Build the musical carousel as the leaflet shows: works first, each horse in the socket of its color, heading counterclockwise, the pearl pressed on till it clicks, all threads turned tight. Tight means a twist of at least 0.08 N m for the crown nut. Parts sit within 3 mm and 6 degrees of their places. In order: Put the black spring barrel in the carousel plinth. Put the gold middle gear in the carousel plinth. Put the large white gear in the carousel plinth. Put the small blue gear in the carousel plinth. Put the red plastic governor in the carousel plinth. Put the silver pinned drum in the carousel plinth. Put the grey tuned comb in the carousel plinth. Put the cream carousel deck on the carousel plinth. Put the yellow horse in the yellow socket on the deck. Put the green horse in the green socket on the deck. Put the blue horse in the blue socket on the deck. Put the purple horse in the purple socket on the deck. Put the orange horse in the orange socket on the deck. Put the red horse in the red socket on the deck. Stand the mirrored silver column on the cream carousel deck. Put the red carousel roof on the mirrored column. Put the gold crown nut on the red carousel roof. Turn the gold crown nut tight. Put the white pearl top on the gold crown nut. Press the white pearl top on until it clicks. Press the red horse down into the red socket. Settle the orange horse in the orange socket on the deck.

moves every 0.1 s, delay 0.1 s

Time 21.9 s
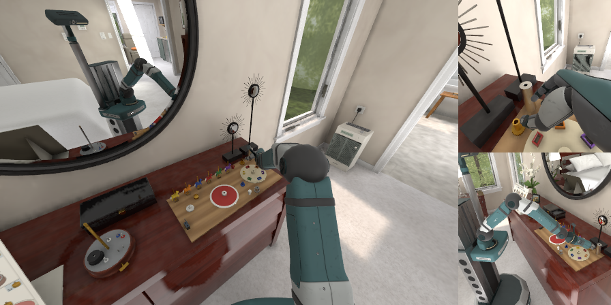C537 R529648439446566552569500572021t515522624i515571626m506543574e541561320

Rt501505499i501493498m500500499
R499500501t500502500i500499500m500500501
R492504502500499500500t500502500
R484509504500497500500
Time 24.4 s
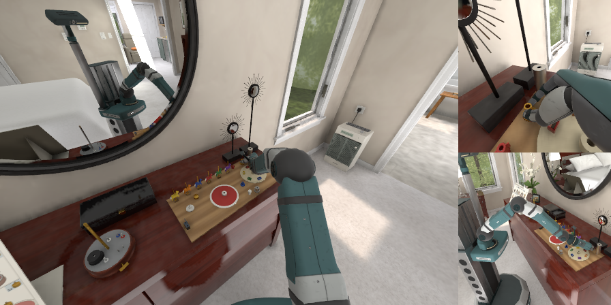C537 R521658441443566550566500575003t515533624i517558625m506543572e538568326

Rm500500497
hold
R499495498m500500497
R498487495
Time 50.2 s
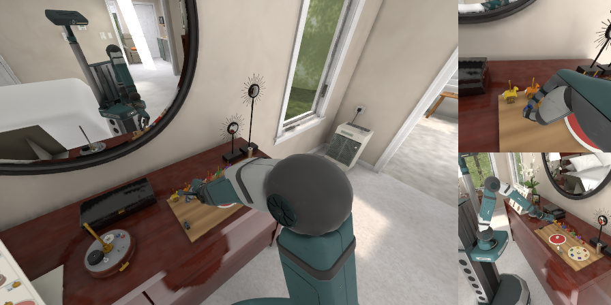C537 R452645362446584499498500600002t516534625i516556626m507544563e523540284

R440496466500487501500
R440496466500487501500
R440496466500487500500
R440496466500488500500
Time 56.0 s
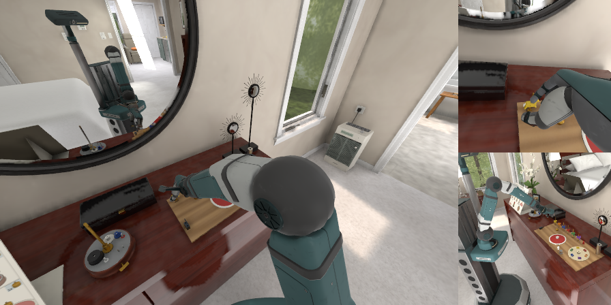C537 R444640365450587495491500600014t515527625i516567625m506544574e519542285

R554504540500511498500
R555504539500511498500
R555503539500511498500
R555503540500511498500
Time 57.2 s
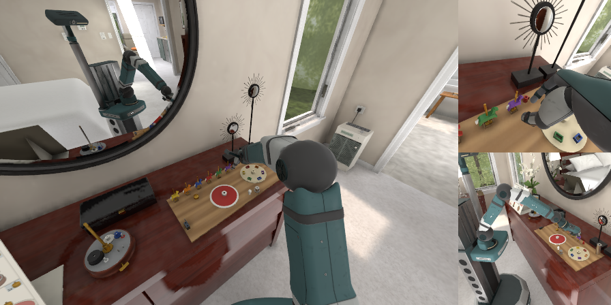C537 R508644417460591514535501594014t515527625i516567625m506544574e534549306

R506512535
R503514517
R502509506
R501504502
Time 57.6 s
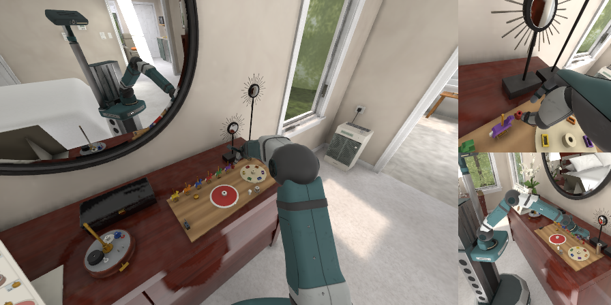C537 R510648429461591514536500593014t515527625i516567625m506544574e534559317

hold
R501500500500500500500
R500501500
R495505501
R491510502500499500500
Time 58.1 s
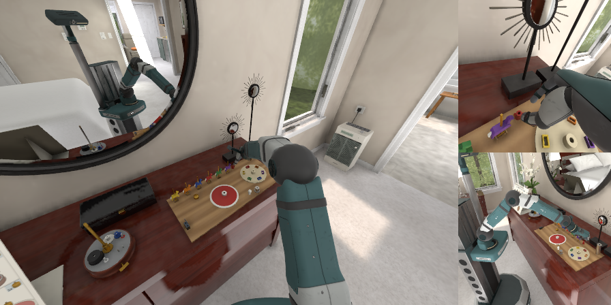C537 R510650430461591515536500593014t515527625i516567625m506544574e534560318

R491515503500499500500
R493518502500499500500
R496516501
R499514500
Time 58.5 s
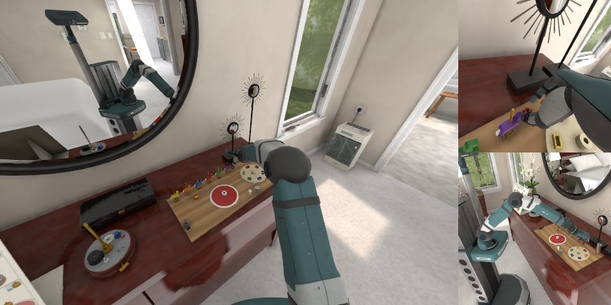C537 R506656431461591514534500594014t515527625i516567625m506544574e532563321

R500507500
hold
hold
Rt500507500i500496500
hold
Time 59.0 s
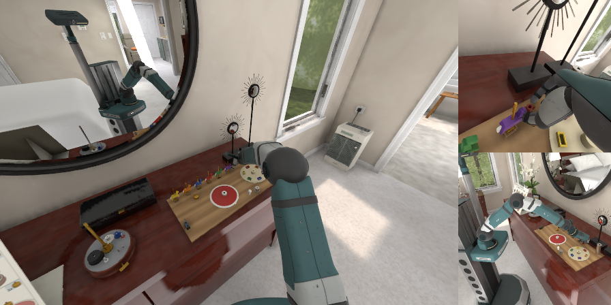C537 R506659431461591514534500594014t515527625i516567625m506544574e532565322

Ri500496500
Rt500505500i500496500
Rt500505500i500496500
Rt499505500i500496500
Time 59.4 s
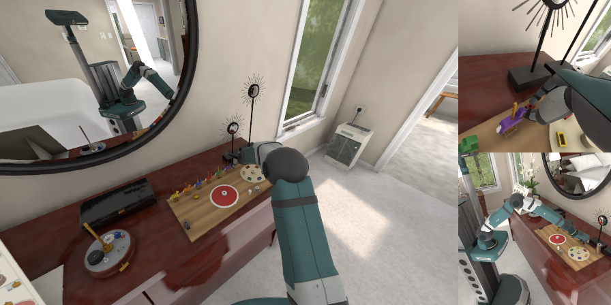C537 R506659431461591514534500594004t516534625i516562625m506544574e532565322

Rt500501500i500499500
R500501500t500504498i501495498
Rt501508497i501492497m500500497
Rt501511496i502490497
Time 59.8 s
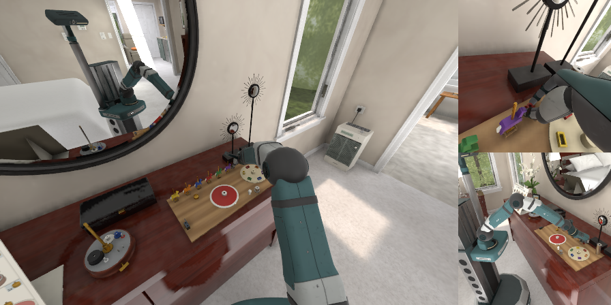C537 R506659431461591514534500594001t515536625i516560625m506544574e532565322

Ri501491497m500500497
Rm500500497
Rm500500497
Rm500500497
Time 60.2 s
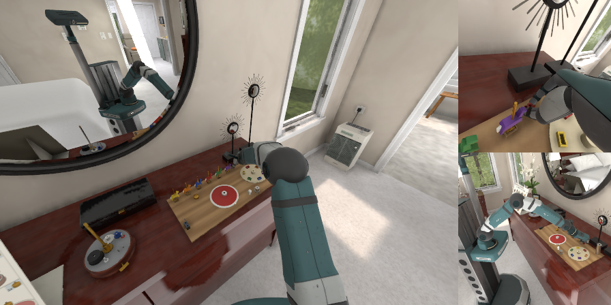C537 R506659431461591514534500594000t516537624i516560625m506544570e532565322

hold
R500498500m500500497
R500490500
R500478500
R500462500t501509497m500500497
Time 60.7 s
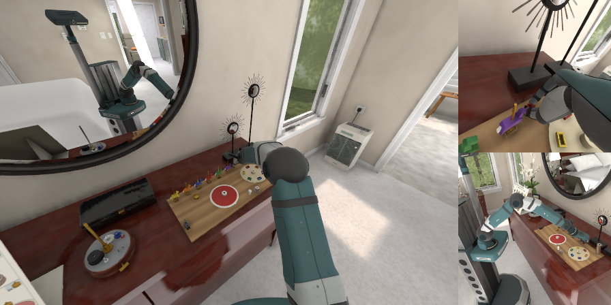C537 R506658431461591514534500594000t516537624i516560625m506545566e532564322

R499448499
R495441494500499500500
R487443487500497500500
R473462474500495500500
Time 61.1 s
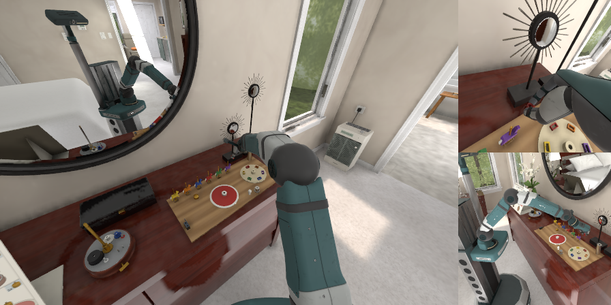C537 R505637430460591514534500594000t516537624i516560625m506545564e533556314

R460483463500492500500
R454498457500490500500
R453505455499490500500
R452508455499490500500
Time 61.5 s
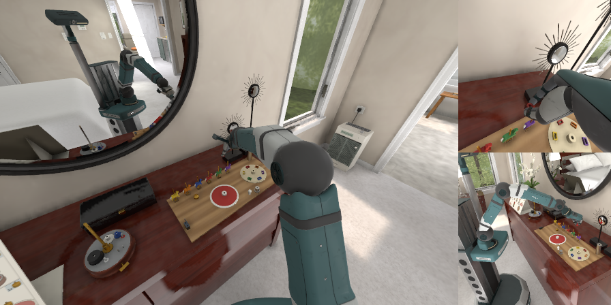C537 R493627418460591511525499597000t516537624i516560625m506545563e530547302

R451508455499489500500
R451508455500489500500
R451508454500488500500
R450507454499488500500
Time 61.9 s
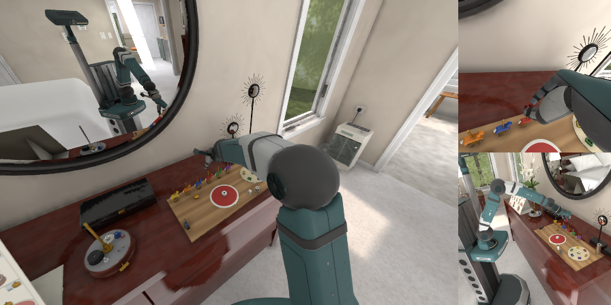C537 R473630398459591504510500600000t516537624i516560625m506545563e526543294

R450507454499488500500
R450508453500488500500
R450508453500488501500
R450507454500488501500
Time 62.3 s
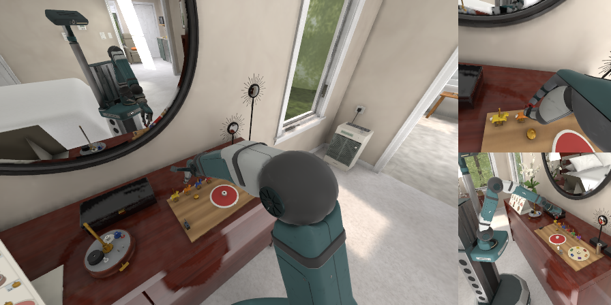C537 R450633376459591496489500599000t516537624i516560625m506545563e521542288

R451508453499487500500
R450508453499487500500
R450507453500487500500
R450508453500488501500
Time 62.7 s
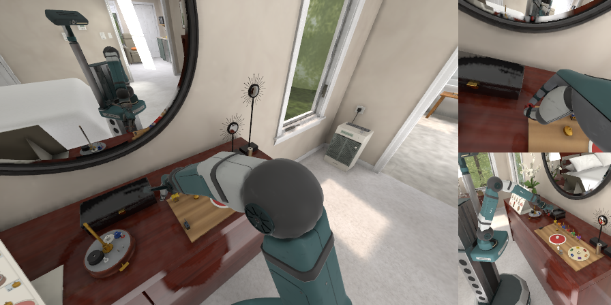C537 R429637356461591488471500596000t516537624i516560625m506545563e515543284

R451508453499488501500
R454510456500489500500
R459513460500490500500
R471515472500493501500
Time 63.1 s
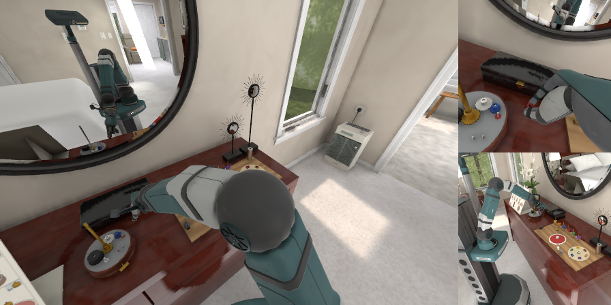C537 R409640337463591481454500589000t516537624i516560625m506545563e506546282

R484515485500497501500
R493509493
R498503497
R500500498500500500500
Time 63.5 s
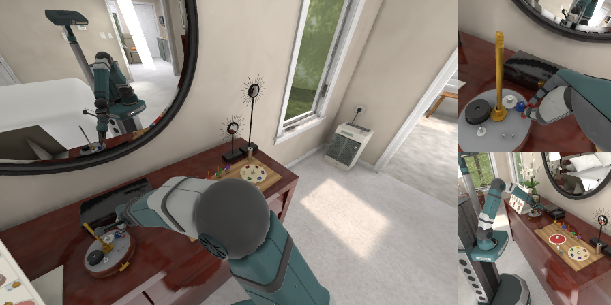C537 R401646329464591479448500586000t516537624i516560625m506545563e500549282

R500500499
hold
hold
hold
R499501499
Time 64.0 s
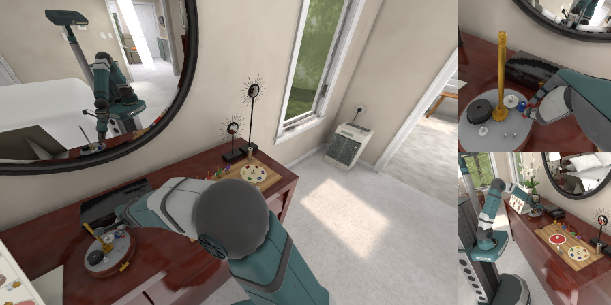C537 R401646329464591478448500586000t516537624i516560625m506545563e500549282

R499502498
R500503499500500500500
R500504500
R500505500
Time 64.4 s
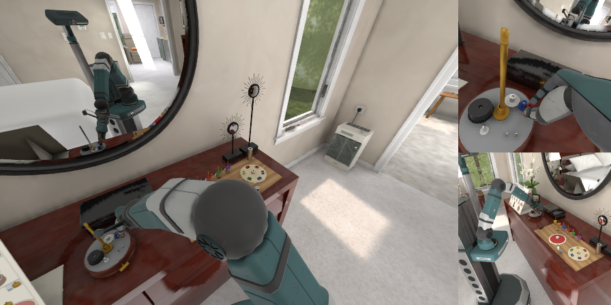C537 R401647329464591478448500585000t516537624i516560625m506545563e499549282

R500504500
R500504500
R500505500
R500505500
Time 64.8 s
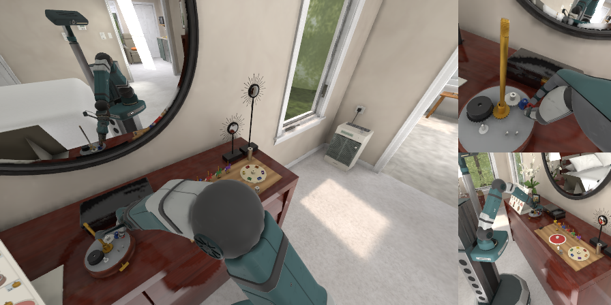C537 R400649329464591478448500585000t516537624i516560625m506545563e499550282

R500504500
R500504500
R500504500
hold
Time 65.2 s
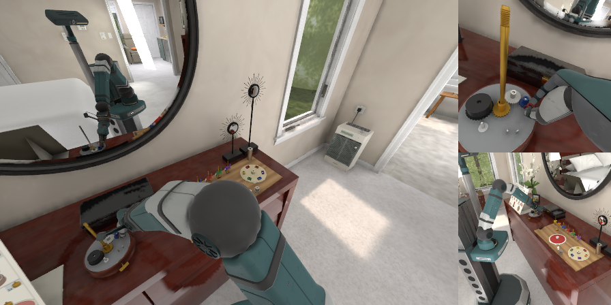C537 R400651329464591478448500585000t516537624i516560625m506545563e498551283

hold
Rt500507498i501493498
Rt500502499i500498499
Rt500499500i500501500
Rt500498500i500503500
Rt500498500i500502500
hold
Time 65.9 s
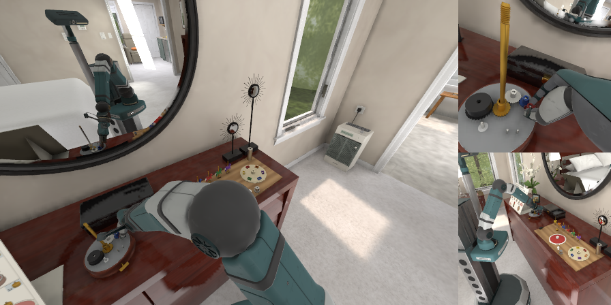C537 R400651329464591478448500585003t515535624i516561625m506545563e497551283

Ri500499500
Rt500498500i500499500m500500502
Rt500497500m500499507
Ri500501500m500500506
Rm500500503
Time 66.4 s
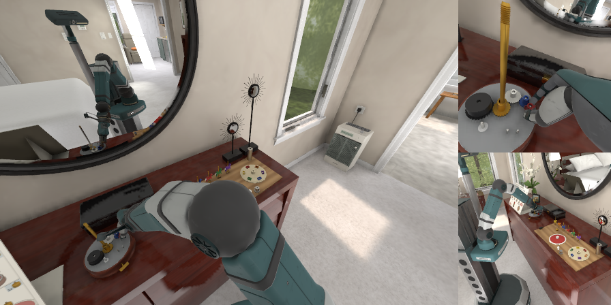C537 R400652329464591478448500585006t515532624i516562625m506544566e497551283

R501499500t500493500i499507500m500500502
R505494502500501500500t500492500i499508500m500500502
R511489505500503501500
R528491513499507504500t500496500m500500502
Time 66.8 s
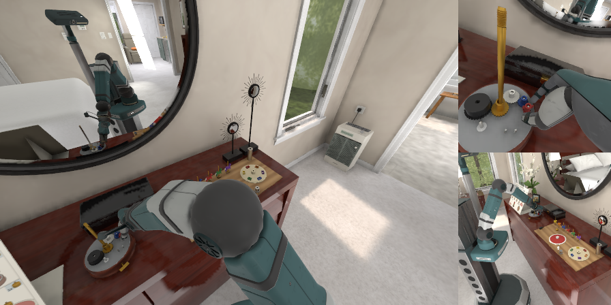C537 R402650329464591478449500586016t515525624i515569625m507544571e498550283

R545496521499512506500m500500502
R556498526499515507500m500500502
R561498528499517508500m500500502
R562499529499518508500
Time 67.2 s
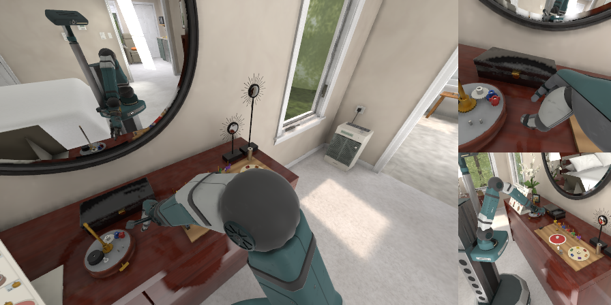C537 R421647339452586485466497594019t515523624i515571625m507544573e508544282

R563499529499518508500
R563499530499519508500
R564499530500519508500
R564499530500519508500
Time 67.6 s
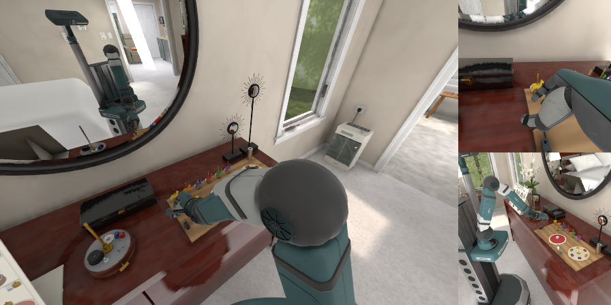C537 R448646351438579500494496600020t515523624i515571625m507544574e520540281

R564499530501520508500
R564499530501520508500
R564499530502520508500
R564499530503520508500
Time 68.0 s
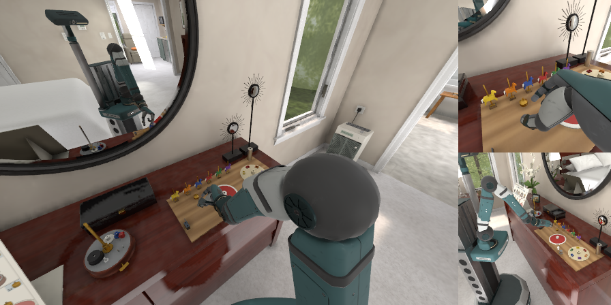C537 R474645364431570520524496597020t515523624i515571625m507544574e528538282

R564499530503520508500
R564500529503520508500
R564499529504520508500
R564499530504519508500
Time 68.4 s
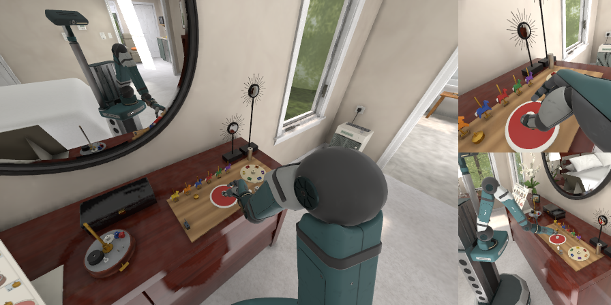C537 R500644376432560543551497586020t515523624i515571625m507544574e533539286

R564500529504519508500
R562499528505517507500
R557499525505515506500
R544500519504512505500
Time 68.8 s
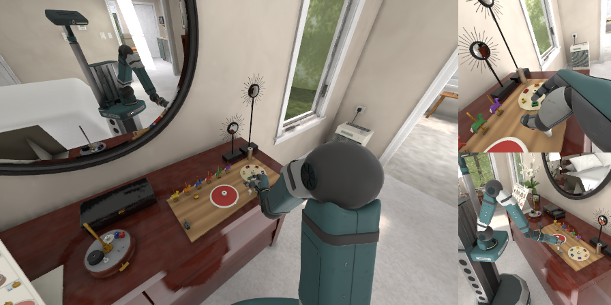C537 R523643387438550561570499571020t515523624i515571625m507544574e539542294

R529500512503508503500
R516500507
hold
hold
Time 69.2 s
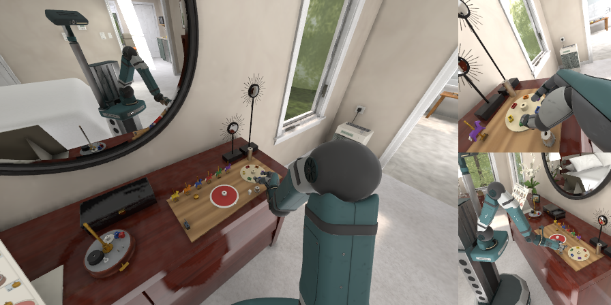C537 R536643394444544570578500563020t515523624i515571625m507544574e543544298

hold
R501506496
R500513492
R499519490
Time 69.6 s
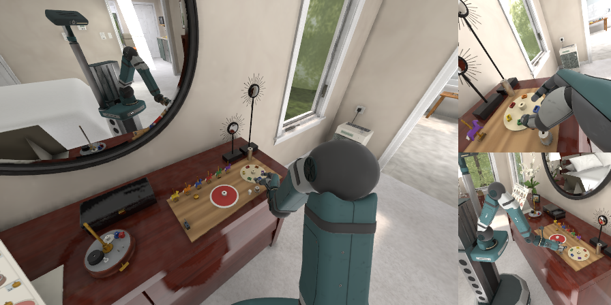C537 R536645392444544570578500562020t515523624i515571625m507544574e543544299

R498522489
R499522491
R499521494
R499518497
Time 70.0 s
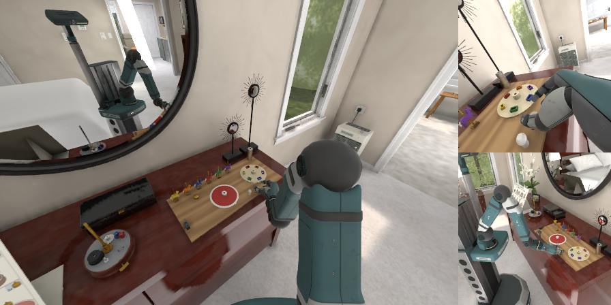C537 R536654388444544570578500563020t515523624i515571625m507544574e543549306

R500513499
R500507500
hold
hold
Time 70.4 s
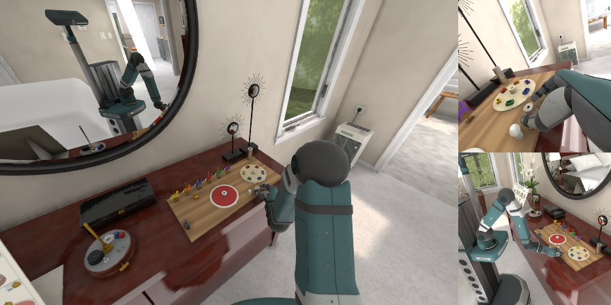C537 R536659388444544570578500563020t515523624i515571625m507544574e543553311

hold
Rt500505500i500496500
hold
Ri500496500
Rt500504500i500496500
Rt500504500i500496500
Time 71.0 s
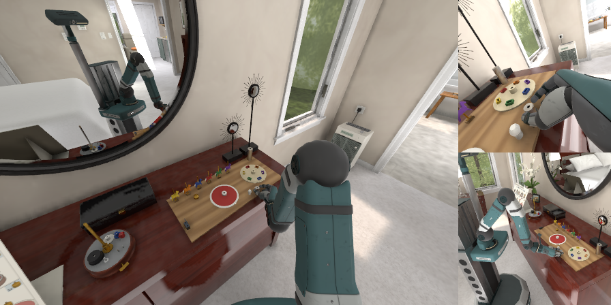C537 R536659388444544570578500563014t515527624i515567625m507544574e543553312

Ri500496500
Rt500504500i500496500
Rt500504500i501495500
Rt500502499i500497499
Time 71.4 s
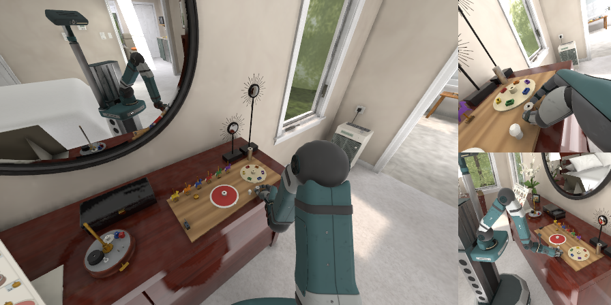C537 R536659388444544570578500563009t515530624i515564625m507544574e543553312

Rt501506498i501494498m500500498
Rt501510497i502491497m500500497
hold
Ri501491497m500500497
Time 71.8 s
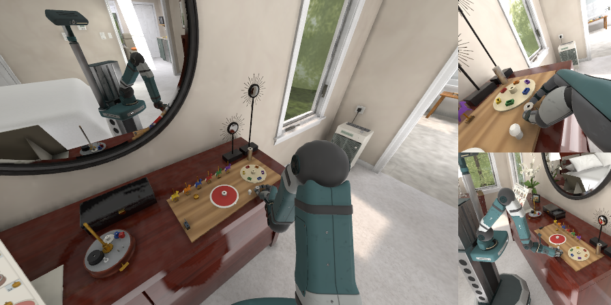C537 R536659388444544570578500563007t515531624i516562625m507544572e543553312

Rm500500497
Rm500500497
Rm500500497
hold
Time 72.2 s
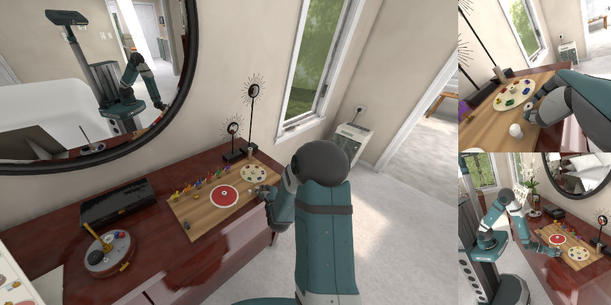C537 R536659388444544570578500563006t515532624i515562625m507544569e543553312

R500495500t501510497m500500497
R499486500
R493474498500499500500m500500497
R482463495500496500500
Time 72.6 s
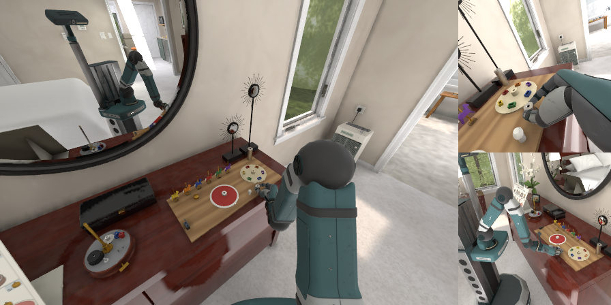C537 R535655388444544570578500563006t515532624i515562625m507544565e543551309

R467465491500493500500
R452479487500489500500m500501499
R442491486500487500500
R438497485500485500500
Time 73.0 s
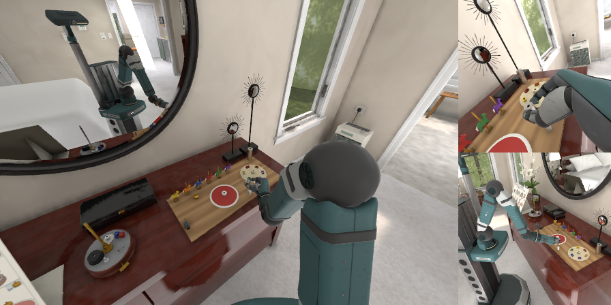C537 R522643384437544564571500571006t515532624i515562625m507544563e539542295

R437498483500485500500
R437499481500485501500
R438499477500485501500
R440500472500485500500
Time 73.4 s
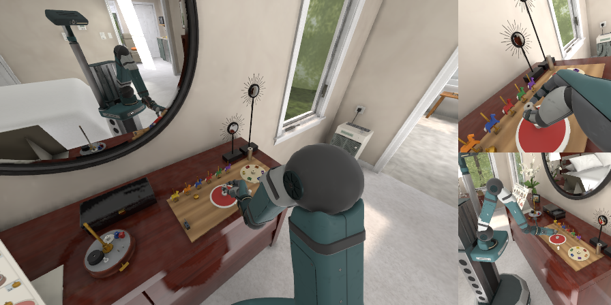C537 R493642375423544547552500585007t515532624i515562625m507545563e532541292

R442500467500485500500
R444499464500485500500
R445499463500485501500
R446499462500485501500
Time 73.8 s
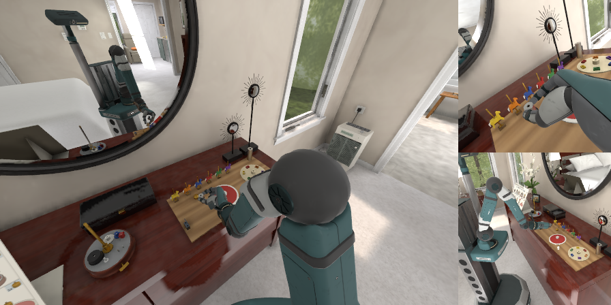C537 R472642363416545531535500594007t515532624i515562625m507545563e525541288

R445499462500485500500
R445499461500485500500
R446500461500485500500
R446500461500485500500
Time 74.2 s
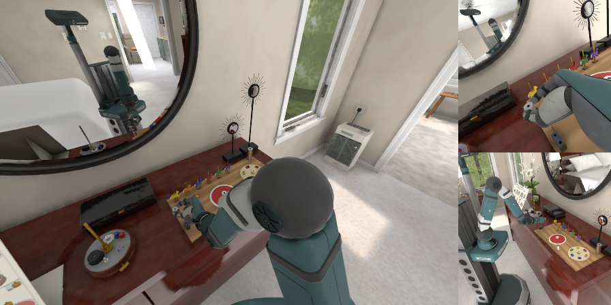C537 R446642345411544510511500599007t515532624i515562625m507545563e518541284

R445499461500486501500
R445499461499486501500
R446500461499487500500
R447500461500487500500
